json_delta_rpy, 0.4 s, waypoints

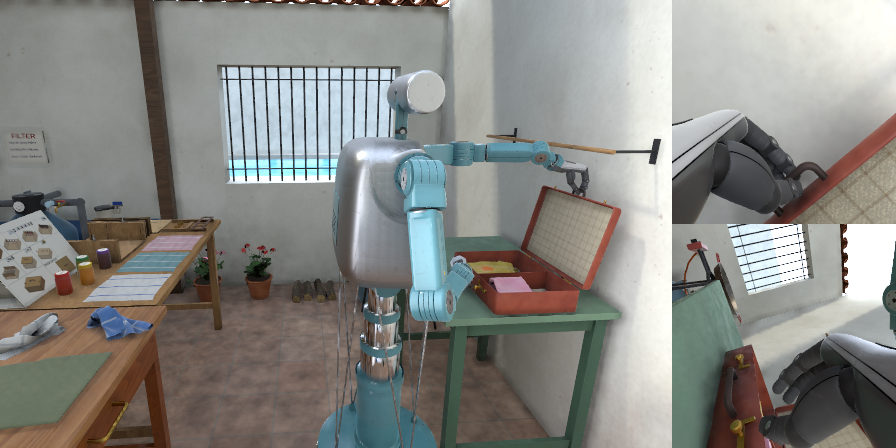R 314 60 119, 60 45 -66, -1 83 56, 26, tips 15 27 124, 21 67 125, 4 67 125. L 785 190 397, 38 -1 -92, -92 0 -38, 0, tips 15 -39 124, 21 -52 124, 4 -50 125. Base. Camera -255 -1202 682, 8 96 -27, 100 -8 0

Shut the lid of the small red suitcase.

{"right": {"position": {"x": 0.2, "y": -0.1, "z": -0.1}, "thumb": {"thumb_x": -0.1, "thumb_y": 0.1, "thumb_z": 0.0}, "index": {"index_x": 0.0, "index_y": 0.8, "index_z": 0.7}}, "left": {"position": {"x": -27.0, "y": -0.6, "z": 7.2}, "rotation": {"roll": 0.2, "pitch": -2.0, "yaw": 0.0}, "thumb": {"thumb_x": 1.6, "thumb_y": -15.0, "thumb_z": -5.6}, "index": {"index_x": -0.5, "index_y": 7.6, "index_z": -3.1}, "middle": {"middle_x": 0.7, "middle_y": 5.2, "middle_z": -2.7}}}
